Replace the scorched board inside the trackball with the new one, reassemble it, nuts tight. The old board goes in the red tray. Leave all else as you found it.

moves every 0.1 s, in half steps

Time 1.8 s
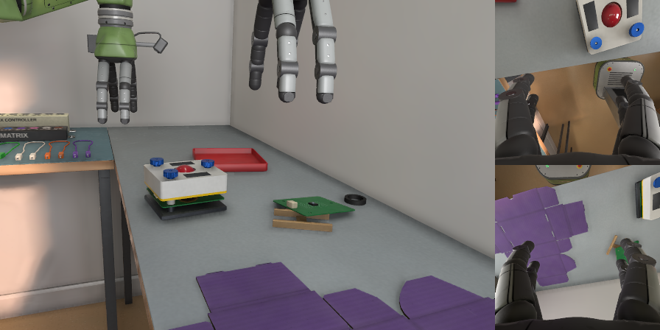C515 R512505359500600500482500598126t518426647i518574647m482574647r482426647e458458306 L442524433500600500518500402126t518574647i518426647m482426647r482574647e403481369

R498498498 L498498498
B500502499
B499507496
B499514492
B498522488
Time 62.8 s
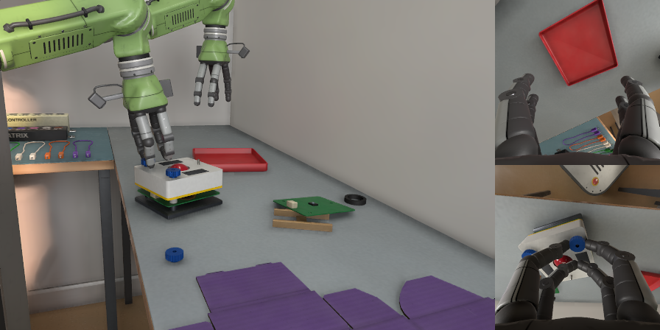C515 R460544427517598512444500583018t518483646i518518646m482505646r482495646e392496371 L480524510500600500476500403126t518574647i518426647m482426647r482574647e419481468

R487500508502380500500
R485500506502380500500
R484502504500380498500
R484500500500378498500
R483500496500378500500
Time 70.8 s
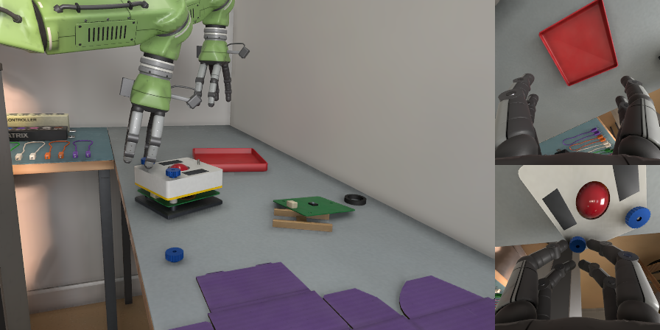C515 R453544424479598496519500402029t519478647i518523647m482510646r482488646e405485380 L480524510500600500476500403126t518574647i518426647m482426647r482574647e419481468

R498498512500620500500t500497500i500503500m500513500
R500500512500620498500t500501500i500499500r500493501
R504500512500622498500
R507498511500622500500t500502500i500497500
R509498509500620500500m500501500r500499500
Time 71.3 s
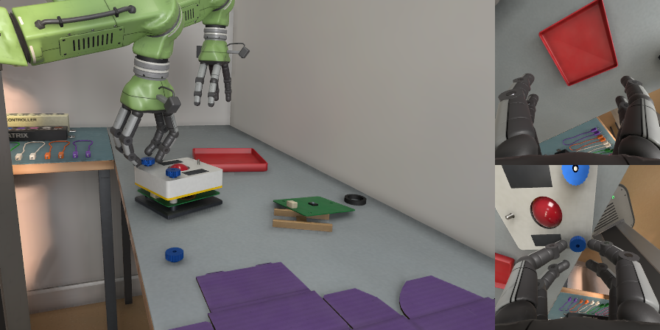C515 R454543429487598516421500439029t519478647i518523647m482521646r482479647e400492376 L480524510500600500476500403126t518574647i518426647m482426647r482574647e419481468

R511500505500620500500i500499500
R510500503500622500500
R512498500500622500500
R512498496500622500500
R511500493500620500500
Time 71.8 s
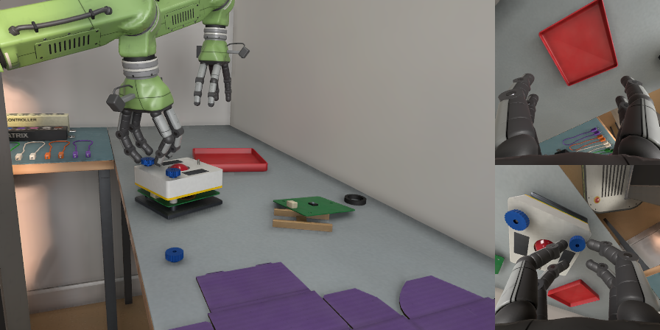C515 R459543429509598519410500544028t519478647i518522647m482522646r482478647e393496371 L480524510500600500476500403126t518574647i518426647m482426647r482574647e419481468

R509500491502620500500
R509498489502622498500
R506500485500622500500t500503500i500498500m500498500r500502500
R502498486500622500500t500505500i500495500m500496500r500505500
R498500484500620500500t500505500m500496500r500505500
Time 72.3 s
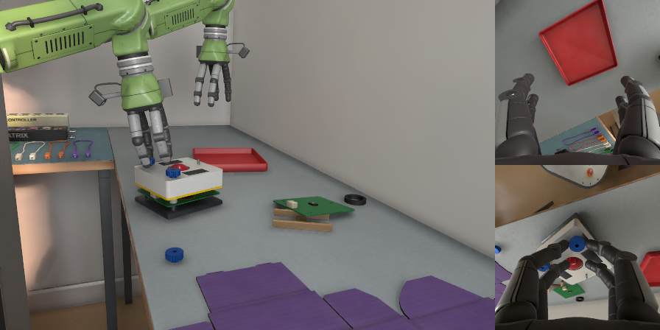C515 R461543425521598500499500600023t518481647i518520647m482519646r482481647e393497372 L480524510500600500476500403126t518574647i518426647m482426647r482574647e419481468

R496500484500620500500t500501500i500495500m500496500r500505500
R494498487500620500500i500500499m500496500r500505500
R490498487500620500500i500500499m500496500r500505500
R487500490500620500500m500496500r500505500
R485500492500620500500m500496500r500505500
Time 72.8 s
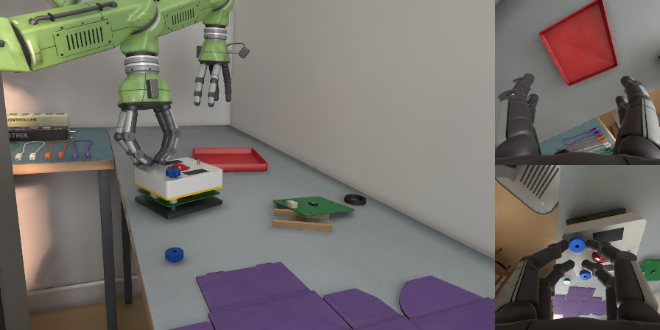C515 R458544422510598481589500546023t518480647i518520646m482513646r482488647e398496378 L480524510500600500476500403126t518574647i518426647m482426647r482574647e419481468

R485498494500616500500m500496500r500505500
R490498497500576500500i500501500m500495500r500506499
R496500499500530500500m500495500r500506499
Rm500495500r500504500
R498498498m500495500
